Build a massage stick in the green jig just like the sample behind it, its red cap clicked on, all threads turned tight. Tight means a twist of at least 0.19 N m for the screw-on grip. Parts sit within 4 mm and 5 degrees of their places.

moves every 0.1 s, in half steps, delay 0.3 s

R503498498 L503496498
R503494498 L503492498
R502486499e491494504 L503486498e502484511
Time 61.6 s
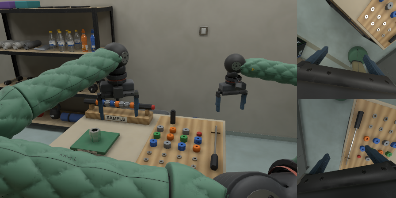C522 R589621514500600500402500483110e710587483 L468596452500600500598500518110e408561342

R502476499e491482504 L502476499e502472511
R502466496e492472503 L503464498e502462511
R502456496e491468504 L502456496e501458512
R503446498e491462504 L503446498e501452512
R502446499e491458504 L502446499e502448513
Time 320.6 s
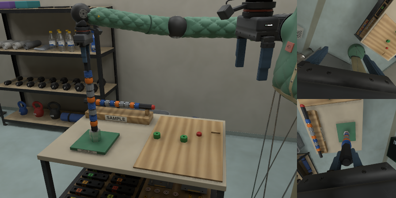C522 R421567545500600500481500402029e537533596 L557542399500600500493500600110e660507327

R507498503498602501500
R504498502498604501500
R504498502498606501500
R504498502498604501500
R504498502498604501500
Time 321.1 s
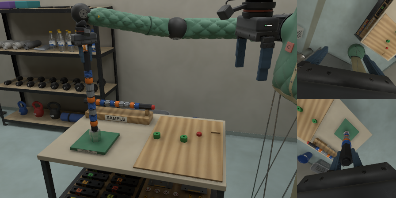C522 R421567545500600500416500446029e536534596 L557542399500600500493500600110e660507327

R503498501498606501500e495506457
R504498502498608501500
R506498501499606503500
R504498502499606503500
R504498502499606503500
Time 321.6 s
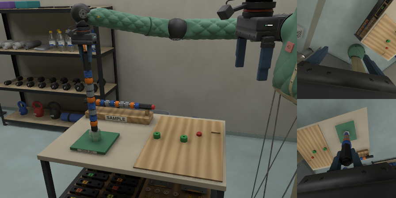C522 R421567545501600500408501539029e536536595 L557542399500600500493500600110e660507327

R504498502499604503500
R504498502501604502500e495504457 Le485492503
R502500503501606502500
R504500502501606502500
R504500502499606503500
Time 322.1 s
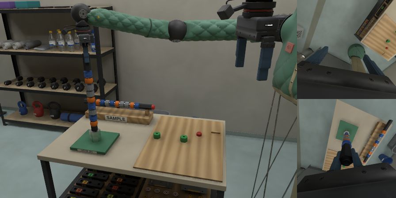C522 R421567545501600500480500598029e536538594 L558542399500600500493500600110e660507327

R504500502501608502500
R502500503501606502500
R503500505501608502500
R505500504501606502500
R505500504501604502500e495504457
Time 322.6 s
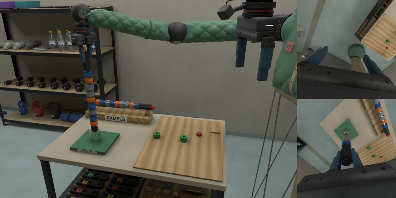C522 R421567545500600500569500572029e536540593 L558542399500600500493500600110e660507327

R504500502500600500500
R504500502500590500500
R504500502500572500500
R504500502500550500500
R504500502500532500500
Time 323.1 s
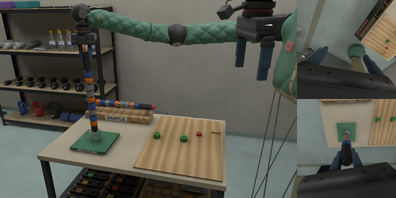C522 R421567545500600500599500484029e536543591 L557542399500600500493500600110e660507327

R505500504500514500500
R505500504500504500500
hold
hold
R504500502500500500518
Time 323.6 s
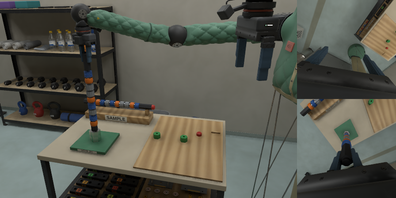C522 R421567545500600500584500445029e536544591 L557542399500600500493500600110e660507327

hold
hold
hold
R507496503500494500500
R507496503500486500500
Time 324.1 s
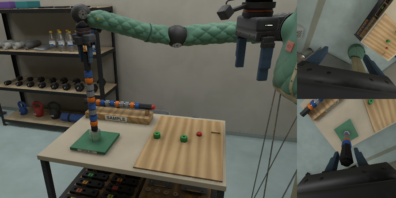C522 R421568545500600500583500445047e536544590 L557542399500600500493500600110e660507327

R504496502500472500500
R504496502500456500500
R504496502500438500500
R504496502500420500500
R504496502498406501500
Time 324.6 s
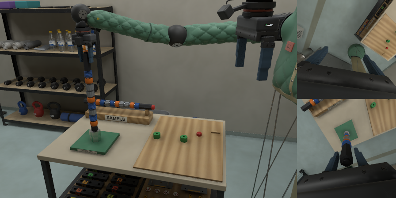C522 R421567545500600500591500458047e536543591 L558542399500600500493500600110e660507327

R505496504498396501500
R505498504500392500500
R504496502500394500500e498482465
R504496502500396500500
R506498501500394500500
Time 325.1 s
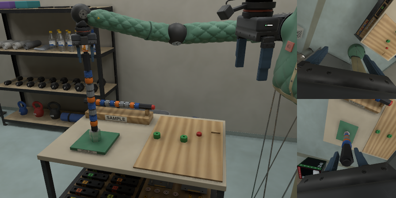C522 R421567545500600500593500536047e536541593 L557542399500600500493500600110e660507327

R504496502500396500500
R504496502500396500500
R505496504498394501500
R505498504498392501500e495492467
R505496504500392500500
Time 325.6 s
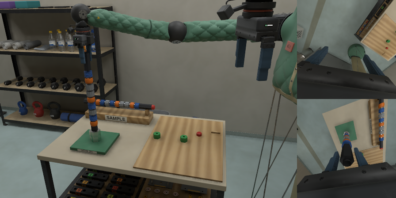C522 R421567545500600501524499597047e536539594 L557542399500600500493500600110e660507327

R504498499500392500500
R503496501500396500500
R506496501500394500500
R506496501500394500500
R505496504500394500500
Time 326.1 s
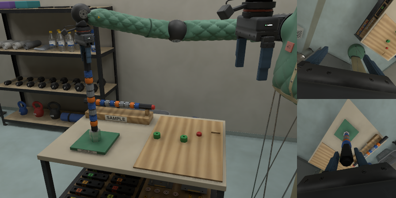C522 R421567545500600500433500574047e536537595 L557542399500600500493500600110e660507327

R504496502499394498500
R505496504500396500500
R504498502500394500500e495496457
R505498504500394500500
R506498501499396498500
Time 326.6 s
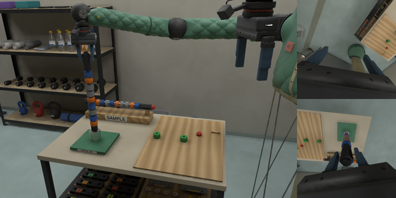C522 R421567545500600500401500487047e536535596 L558542399500600500493500600110e660507327

R505496504500394500500
R504496502500402500500
R505496504500418500500
R504496502500440500500
R502498503500460500500
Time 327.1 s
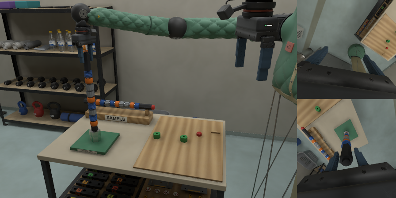C522 R421567545500600500455500411047e536534596 L557542399500600500493500600110e660507327

R504498502500478500470
hold
hold
hold
hold
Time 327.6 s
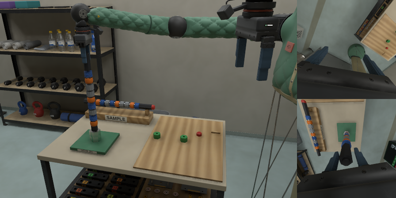C522 R421567545500600500494501400047e537533596 L557542399500600500493500600110e660507327

hold
R504496502500504500500
R504496502500512500500
R504496502498526501500
R505496504498542501500
R505496504500562500500
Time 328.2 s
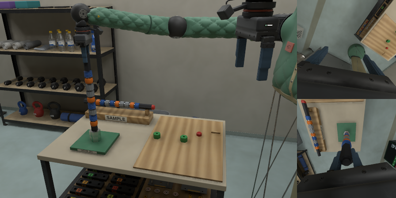C522 R421567545500600500492500400029e537533596 L557542399500600500493500600110e660507327

R504496502500582500500
R506496501498596501500
R506498501498602501500e495508457 Le486490504
R504498502498606501500
R504498502500608500500
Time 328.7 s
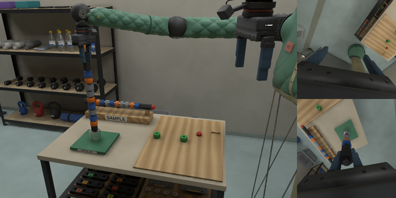C522 R421567545501600500442501419029e536533596 L557542399500600500493500600110e660507327

R504498502498604501500
R506498501499606503500
R504498502500606500500
R504498502500606500500
R504498502499606503500e495506457 Le486490504
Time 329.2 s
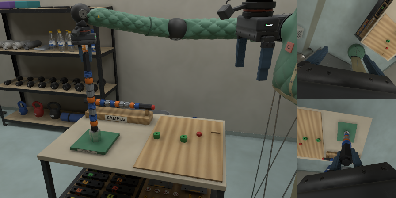C522 R421567545501600500400501501029e536535595 L557542399500600500493500600110e661507327

R504498502499606503500
R504498502501606502500
R504498502500606500500
R504498502501608502500
R504498502501606502500
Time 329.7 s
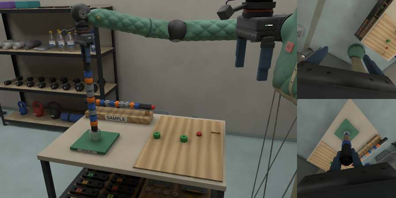C522 R421567545501600500444500583029e536537594 L557542399500600500493500600110e661507327

R504498502501606502500
R505498504500606500500
R505498504500604500500e498502458
R505498504500606500500
R504498502500606500500
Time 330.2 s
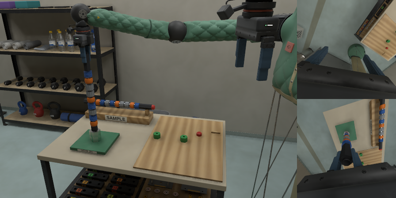C522 R421567545500600500537500593029e536539594 L557542399500600500493500600110e661507327

R504498502500608500500
R504498502500608500500
R506498501500602500500e500500457
R504498502500594500500
R506498501500582500500
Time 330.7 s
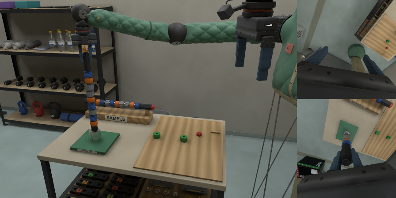C522 R421567545500600500598500521029e536541593 L557542399500600500493500600110e660507327

R506498501500562500500
R504498502500540500500
R504498502500522500500
hold
hold
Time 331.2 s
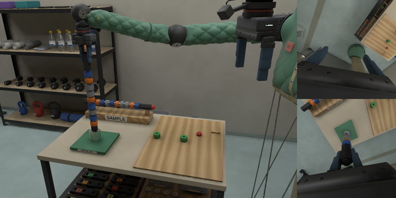C522 R421567545500600500587500451029e536543591 L558542399500600500493500600110e661506327

hold
hold
hold
R505500504
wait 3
R504500502500500500518
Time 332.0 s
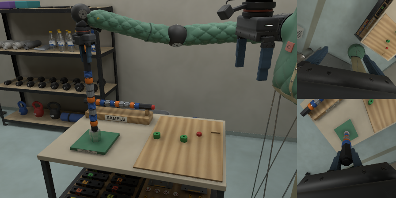C522 R421567545500600500584500445029e536543591 L558542399500600500493500600110e661506327

hold
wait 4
R507498503
hold
R507496503500496500500
R504496502500488500500
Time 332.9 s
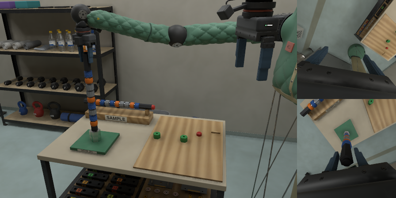C522 R421568545500600500584500445047e536544591 L557542399500600500493500600110e660506327

R504496502500474500500
R504496502500456500500
R504496502498436501500
R504496502498418501500
R504498502500406500500
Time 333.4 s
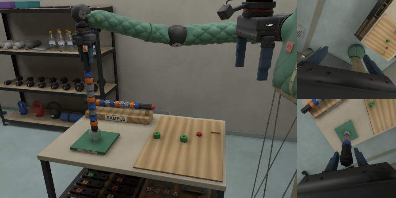C522 R421568545500600501589500454047e536543591 L558542399500600500493500600110e661506327

R504498502500398500500e496486462
R504496502500396500500
R506498501500392500500
R504496502500396500500
R505498504500394500500
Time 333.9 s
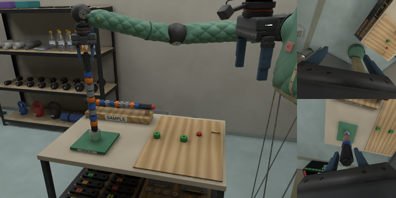C522 R421567545500600500597500526047e536542593 L557542399500600500493500600110e661506327

R505496504500394500500
R505496504498394501500
R504496502498394501500
R504496502500394500500
R506496501500392500500
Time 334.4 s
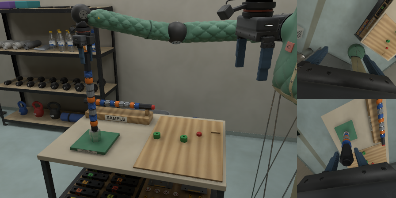C522 R421568545500600501532499595047e536539594 L557542399500600500493500600110e661506327

R506496501500394500500
R504496502500394500500e497490459
R504496502500394500500 Le485496503
R506498501499394498500
R505498504500392500500
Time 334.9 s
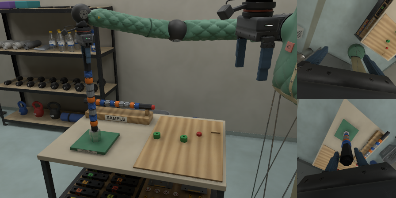C522 R421567545500600500441500580047e536537596 L557542399500600500493500600110e661506327

R504494502500394500500
R505498504500394500500
R504496502500394500500
R505496504500396500500
R504496502499394498500
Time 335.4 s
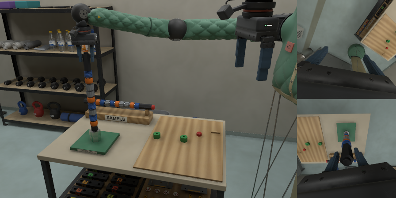C522 R421567545500600500400500496047e536536596 L557542399500600500493500600110e660507327

R504498502499396498500
R504496502500404500500
R505496504500418500500
R505496504500438500500
R504498502498460501500
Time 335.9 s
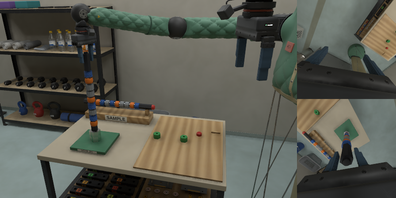C522 R421567545501600500446500416047e536533596 L558542399500600500493500600110e660507327

R504498502498478501470
hold
R504498502500498500500
hold
hold
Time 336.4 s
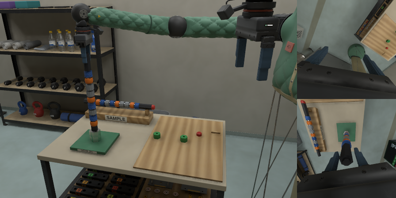C522 R421567545500600500494500400047e537533597 L558542399500600500493500600110e660507327

hold
R505496504500504500500
R505496504500512500500
R505496504500526500500
R504496502500544500500
R504496502500564500500e495506453 Le486490504
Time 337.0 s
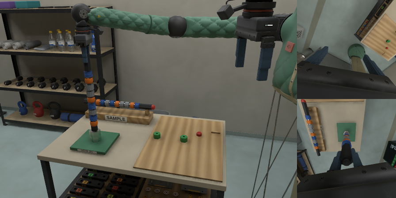C522 R421567545500600500494500400029e537533597 L557542399500600500493500600110e660507327

R506496501500582500500
R506498501500594500500
R505498504500604500500
R505498504500606500500
R505498504500606500500
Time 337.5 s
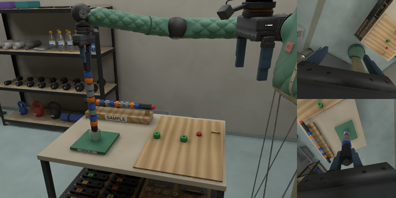C522 R421567545500600500450500414029e537534596 L557542399500600500493500600110e661507327

R504498502500606500500
R504498502500608500500
R506498501498606501500
R505498504498606501500e495508457 Le486490504
R504498502500606500500
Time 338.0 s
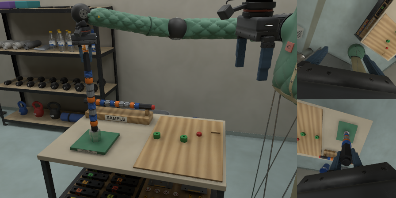C522 R421567545500600500400500492029e536535596 L558542399500600500493500600110e661507327

R506498501500604500500
R506498501498606501500
R505498504498608501500
R504498502500608500500
R504498502500606500500
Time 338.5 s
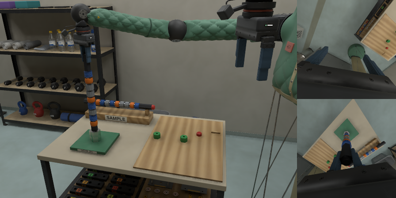C522 R421567545500600500436500577029e536537595 L557542399500600500493500600110e661506327

R504498502501606502500
R504498502501606502500
R504498502500608500500e499502455
R505498504500606500500
R505498504501604502500
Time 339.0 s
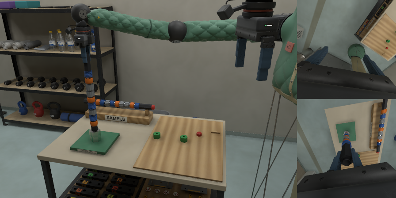C522 R421567545500600500528500596029e536539594 L557542399500600500493500600110e661506327

R505498504501608502500
R504498502500604500500
R504498502500606500500
R504498502500596500500
R504498502500582500500e498500453
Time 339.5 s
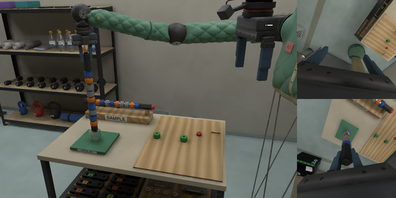C522 R421567545500600500595500531029e536541593 L557542399500600500493500600110e661507327

R504498502500562500500
R506498501501542502500
R507498503500522500500
hold
R504498502
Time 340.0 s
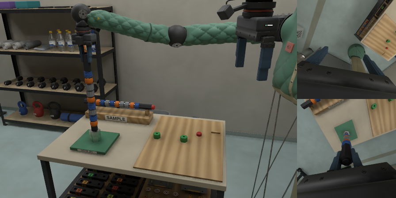C522 R421567545500600500589500454029e536544591 L558542399500600500493500600110e661507327

hold
hold
R504498502500500500518
hold
hold
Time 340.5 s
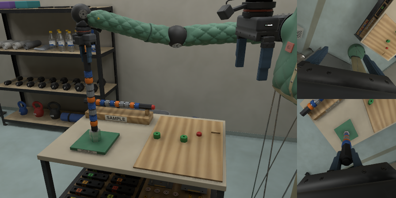C522 R421567545500600500584500445029e536544591 L557542399500600500493500600110e661507327

hold
R505498504500496500500
R505496504500488500500
R506496501500474500500
R506496501500456500500
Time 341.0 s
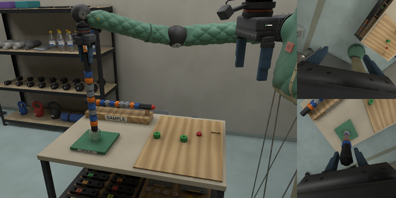C522 R421568545500600500584500446047e536544591 L557542399500600500493500600110e661507327

R504498502500436500500
R504498502500420500500
R504496502498406501500
R504496502498398501500
R505496504500396500500
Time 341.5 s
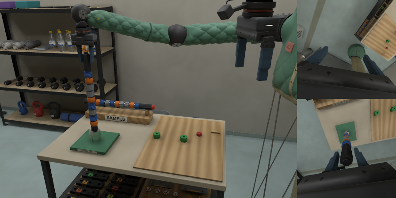C522 R421568545500600500598500481047e536543592 L558542399500600500493500600110e661507327

R505498504500394500500
R504496502500396500500
R504496502500392500500
R504496502500392500500
R505498504498394501500e497490466 Le486490504
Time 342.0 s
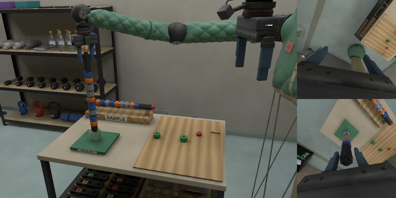C522 R421568545500600500573500568047e536540594 L558542399500600500493500600110e661507327

R504496502498396501500
R506498501500394500500
R506496501500396500500
R506496501500394500500
R504496502500394500500
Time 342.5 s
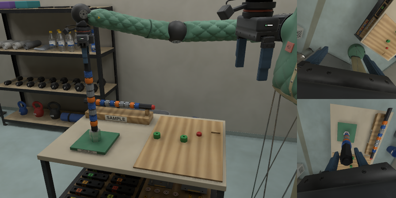C522 R421567545500600500485500599047e536539595 L557542399500600500493500600110e661506327

R504496502500392500500
R505496504500396500500
R505496504499396498500
R504498502499396498500e495496457
R504498502498394501500 Le482500502
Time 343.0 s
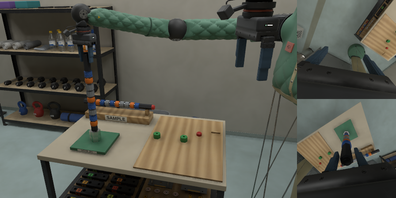C522 R421567545500600500409500542047e536536596 L557542399500600500493500600110e661506327

R504498502500396500500
R505496504500394500500
R506496501500392500500
R505498504500396500500
R504496502500406500500
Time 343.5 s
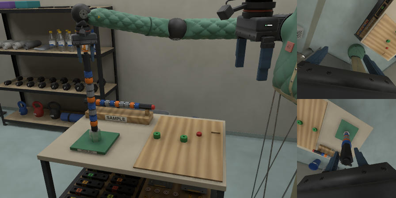C522 R421567545500600500413500450047e537535596 L557542399500600500493500600110e660507327

R504496502500418500500
R504496502500438500500
R505496504500460500500
R505496504500478500470
hold
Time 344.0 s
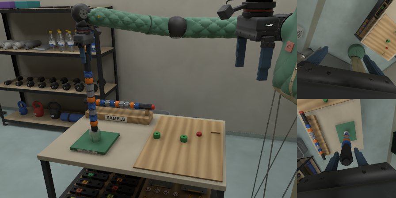C522 R421567545500600500480500402047e537533597 L558542399500600500493500600110e660507327

hold
R504498502
hold
hold
hold
R504496502498498501500
